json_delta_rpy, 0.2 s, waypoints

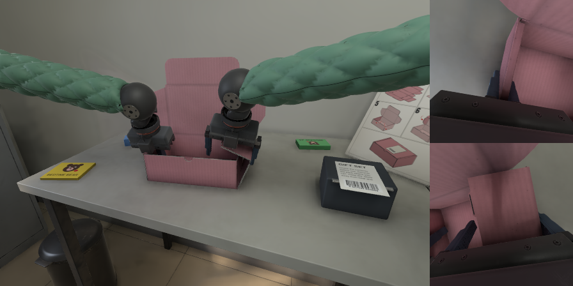R 764 -93 52, 38 18 -91, 7 -98 -17, 110. L 746 115 18, 35 3 -94, 7 -100 0, 9. Base. Camera 225 -213 321, 88 27 -39, 28 -96 -3

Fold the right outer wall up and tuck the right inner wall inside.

{"right": {"position": {"x": -0.2, "y": 2.3, "z": 15.2}, "rotation": {"roll": 9.2, "pitch": 0.6, "yaw": 0.0}}, "left": {"position": {"x": 2.3, "y": 0.3, "z": -6.5}, "rotation": {"roll": 0.1, "pitch": -2.5, "yaw": 0.3}, "grip": 0.06}, "base": {"forward": 0.0, "left": 0.1, "turn_left": 0.0}}
